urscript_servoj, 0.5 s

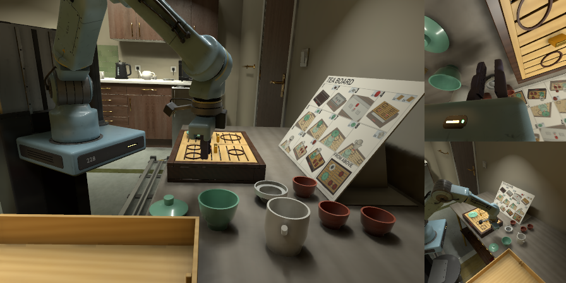R joints 26 43 27 93 -31 59 -27, 600 -59 917, -4 11 -99, -28 95 12, 16. Torso joints 509. Base. Camera 855 -548 1098, -42 86 -28, 89 45 3
servoj([0.4481, 0.7575, 0.4707, 1.6245, -0.5491, 1.0384, -0.4752])
rq_move(197)
set_torso([0.509])
set_base([0.000, 0.000, 0.0000])

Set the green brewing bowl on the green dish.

servoj([0.5248, 0.9555, 0.4533, 1.2084, -0.6243, 1.3382, -0.7549])
set_base([0.000, 0.000, 0.0001])
